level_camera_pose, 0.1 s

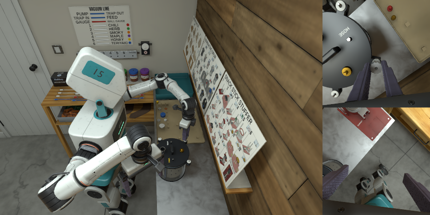R -67 702 378, 0 100 0, -81 0 -58, 128. L 141 922 789, 0 100 0, 46 0 89, 25. Base. Camera 1997, 0 66 75, 100 1 0
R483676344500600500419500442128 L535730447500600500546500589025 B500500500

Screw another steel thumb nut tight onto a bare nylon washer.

L535732447500600500546500589000
